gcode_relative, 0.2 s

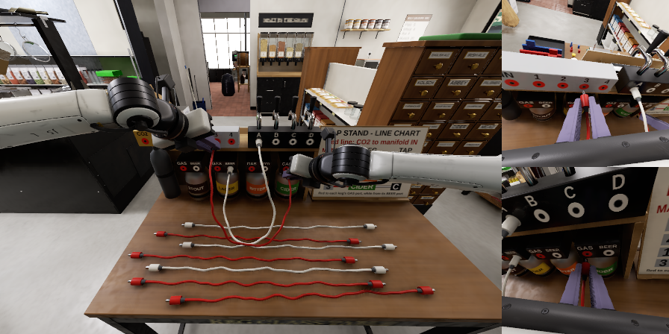R 609 -131 182, 71 23 -66, -1 -94 -34, 16. L 610 116 292, 71 -25 -66, -1 -94 34, 16. Base. Head 0 35. Camera 158 0 533, 82 0 -57, 0 -100 0

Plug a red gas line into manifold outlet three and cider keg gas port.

T1 G91 G1 X0.0 Y0.0 Z0.0 A0.0 B0.0 C0.0 S0.0
T2 G91 G1 X0.0 Y0.0 Z0.0 A0.0 B0.0 C0.0 S0.0
